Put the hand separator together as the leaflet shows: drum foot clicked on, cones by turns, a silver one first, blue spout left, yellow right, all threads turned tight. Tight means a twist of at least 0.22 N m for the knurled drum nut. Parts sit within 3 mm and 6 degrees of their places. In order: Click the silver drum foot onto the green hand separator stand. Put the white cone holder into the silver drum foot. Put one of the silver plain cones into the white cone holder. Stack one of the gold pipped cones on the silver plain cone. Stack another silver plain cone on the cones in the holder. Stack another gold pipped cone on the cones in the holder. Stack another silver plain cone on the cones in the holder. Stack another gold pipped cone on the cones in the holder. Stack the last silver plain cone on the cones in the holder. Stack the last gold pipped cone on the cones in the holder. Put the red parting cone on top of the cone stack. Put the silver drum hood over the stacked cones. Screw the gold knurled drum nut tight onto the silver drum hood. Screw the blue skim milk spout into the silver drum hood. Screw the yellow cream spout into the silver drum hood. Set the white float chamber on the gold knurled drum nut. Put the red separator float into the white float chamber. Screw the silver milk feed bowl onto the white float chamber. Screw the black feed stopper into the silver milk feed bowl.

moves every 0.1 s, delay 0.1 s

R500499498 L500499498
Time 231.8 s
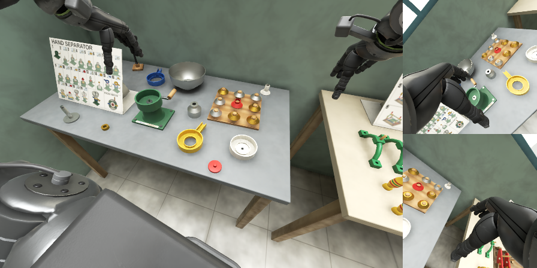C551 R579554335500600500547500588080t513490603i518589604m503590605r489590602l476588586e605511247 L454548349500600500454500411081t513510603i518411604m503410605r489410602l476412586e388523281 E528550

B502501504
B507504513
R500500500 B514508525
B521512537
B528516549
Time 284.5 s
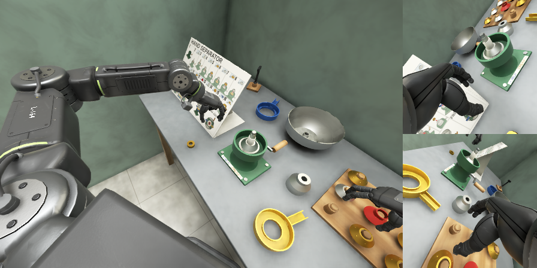C551 R607614278499600500454500589069t512498604i520580605m505580605r491534556l482532550e622553187 L509604355500600500402500479046t512490605i520432605m505431605r492466555l482467550e416555327 E528550

R524534477500492499500
R513528487500494499500
R505517495
R501507498
hold
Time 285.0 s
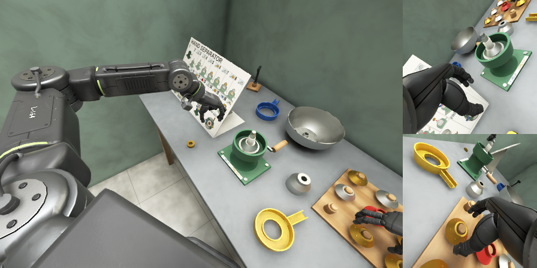C551 R617628269500600500444499583069t513498604i520580605m505580605r491534556l482532550e621555185 L509604355500600500402500479046t512490605i520432605m505431605r492466555l482467550e416555327 E528550

hold
hold
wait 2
R498499500
hold
hold
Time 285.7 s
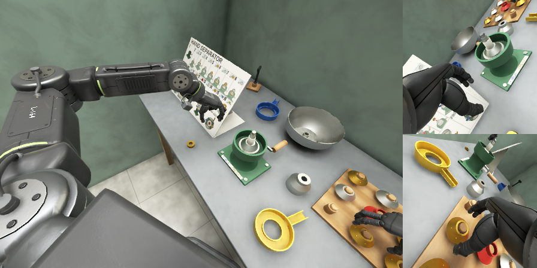C551 R617629269500600500444500583069t513498604i520580605m505580605r491534556l482532550e621555185 L509604355500600500402500479046t512490605i520432605m505431605r492466555l482467550e416555327 E528550

R499500500
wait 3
R498507500
R498515501
R498520501
R500519500
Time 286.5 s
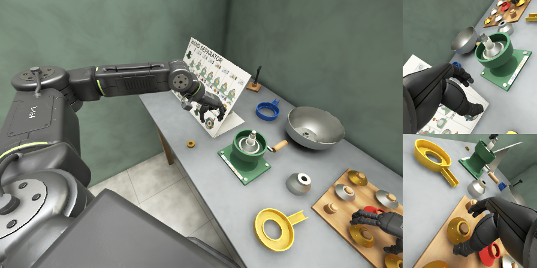C551 R617631270500600500444500583069t513498604i520580605m505580605r491534556l482532550e622555186 L509604355500600500402500479046t512490605i520432605m505431605r492466555l482467550e416555327 E528550

R499513499
hold
hold
hold
R500499500t500505500i500497500m501497500
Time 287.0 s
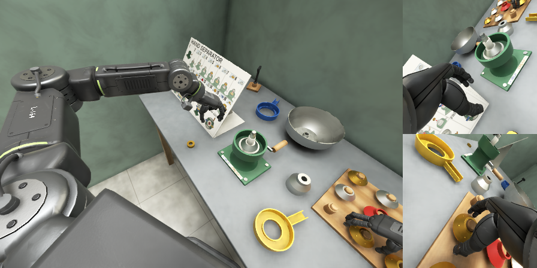C551 R617637270500600500444500583069t513498604i520580605m505580605r491534556l482532550e622556188 L509604355500600500402500479046t512490605i520432605m505431605r492466555l482467550e416555327 E528550

R500499500500499500500t500507500i500494500m501495500
Rt500507500m500495500
Rt500506500i500494500m500495500
Ri500495500m500495500
Rt500504500i500498500m500499500
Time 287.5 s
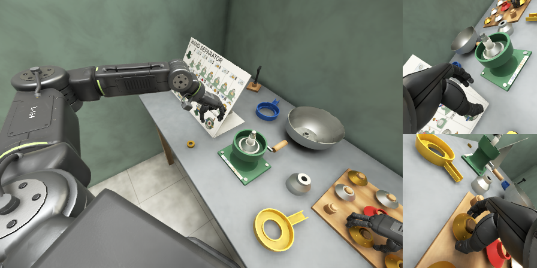C551 R617636270500600500443500582057t513505604i520574605m505575605r491534556l482532550e622556189 L509604355500600500402500479046t512490605i520432605m505431605r492466555l482467550e416555327 E528550

Rt500508500i500497500m500498500r500500498l500501498
R499498499m500499500l501500498
R500489499t501508500i499496500m500497500r500500497
R499477500l501500498
R496462503i499495500r500500498
R490452508
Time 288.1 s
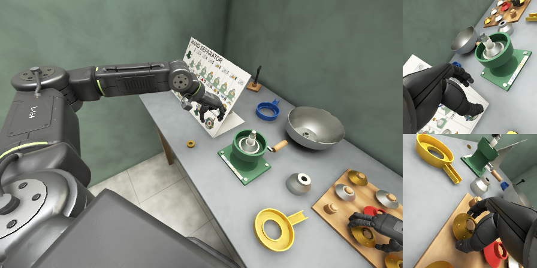C551 R617633270500600500443500582055t513506604i520574605m505574605r491534553l483533548e622556187 L509604355500600500402500479046t512490605i520432605m505431605r492466555l482467550e416555327 E528550

R480450517r500500498l500500498
R470455525
R463461532
R460466536
R457470537
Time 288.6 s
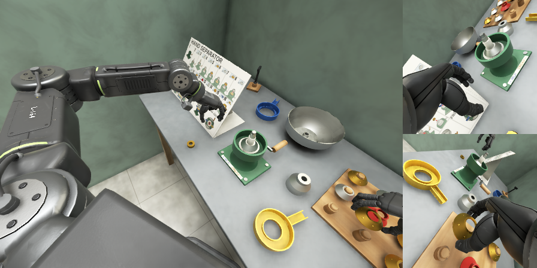C551 R608613278500600500443500582055t513506604i520574605m505574605r492533551l482533545e622553188 L509604355500600500402500479046t512490605i520432605m505431605r492466555l482467550e416555327 E528550

R456472538r500501499l500501500e509488544 Le501500501
R455475538e507485549
R455477539
R454479539
R454480540
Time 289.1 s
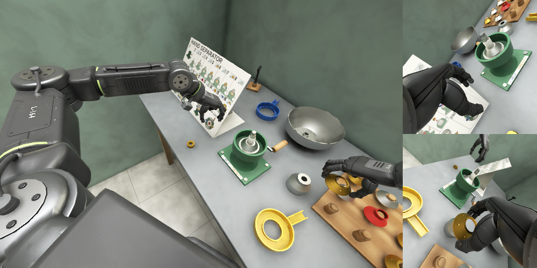C551 R588601296501600500443501582055t513506604i520574605m505574605r492534550l482534545e626548208 L509604355500600500402500479046t512490605i520432605m505431605r492466555l482467550e416555327 E528550

R454482540
R453483540e487484560
R453485540501501500500e483484559
R453487541e478485559
R453489541e475488556
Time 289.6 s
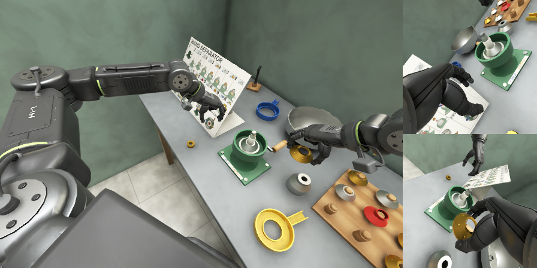C551 R567593314501600499443501582055t513506604i520574605m505574605r492534550l482534545e622541234 L509604355500600500402500479046t512490605i520432605m505431605r492466555l482467550e416555327 E528550

R453492541e471491554
R455497539
R460504535
R472516524
R485526513
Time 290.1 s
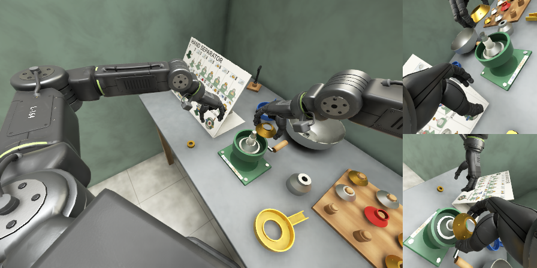C551 R547591332501600499444501583055t513506604i520574605m505574605r492534550l482534545e610537258 L509604355500600500402500479046t512490605i520432605m505431605r492466555l482467550e416555326 E528550

R495529505t499508500i500496500r500501500
R500527500e498513505
R501517499
hold
R500502499
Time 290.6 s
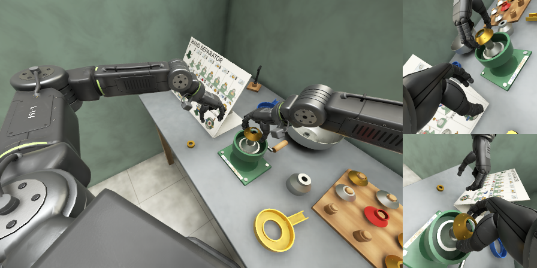C551 R543602336500600500444500583055t512506604i520574605m505574605r492535550l482534545e606543263 L509604355500600500402500479046t512490605i520432605m505431605r492466555l482467550e416555326 E528550

hold
Rt502507500
hold
hold
R501499498
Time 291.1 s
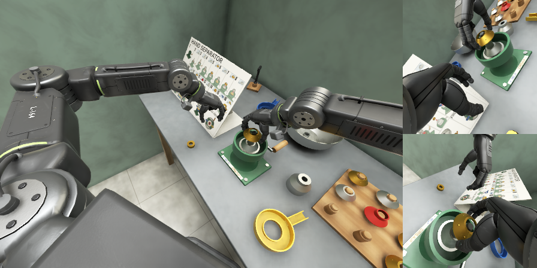C551 R543602336500600500444500583055t513506604i520574605m505574605r492535550l482534545e606543263 L509604355500600500402500479046t512490605i520432605m505431605r492466555l482467550e416555326 E528550

R502499497
hold
hold
hold
hold
